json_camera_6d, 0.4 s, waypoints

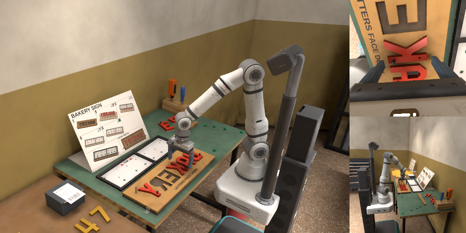R 26 219 1534, -6 89 45, -82 -30 49, 106. Base. Camera 1762, 6 -89 -45
{"arm": {"position": [0.026, 0.219, 1.534], "rotation": [-0.568, 0.343, -0.748, -0.821, -0.301, 0.485], "gripper": 0.106}, "base": [0.000, 0.000, 0.000]}

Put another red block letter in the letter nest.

{"arm": {"position": [0.012, 0.143, 1.596], "rotation": [-0.630, 0.316, -0.709, -0.774, -0.328, 0.542], "gripper": 0.110}, "base": [0.000, 0.000, 0.000]}
